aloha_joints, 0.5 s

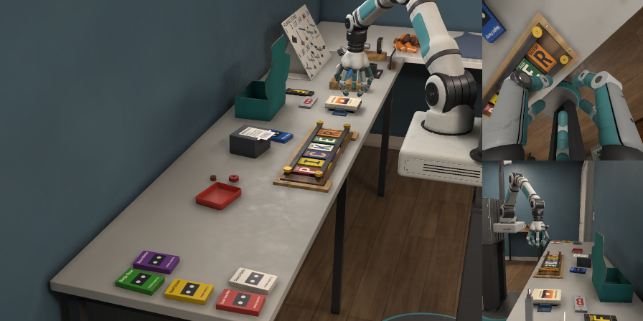R joints 53 39 84 0 56 136, 430 -492 205, 0 -1 -100, -99 16 0, 61, tips 0 -39 147, 36 -12 146, 23 31 147, -22 31 147, -38 -12 147. Torso joints 733. Base. Camera -37 2014 1078, 31 -85 -42, -94 -34 -1
[0.925, 0.684, 1.471, -0.003, 0.979, 2.375, 0.38, 0.000, -0.039, 0.147, 0.036, -0.012, 0.146, 0.023, 0.031, 0.147, -0.022, 0.031, 0.147, -0.038, -0.012, 0.147, 0.733, 0.000, 0.000, 0.000]

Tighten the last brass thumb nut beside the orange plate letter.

[0.924, 0.522, 1.717, -0.004, 0.903, 2.377, 0.63, 0.000, -0.058, 0.147, 0.056, -0.018, 0.147, 0.034, 0.046, 0.147, -0.035, 0.047, 0.147, -0.057, -0.018, 0.147, 0.733, 0.000, 0.000, 0.000]
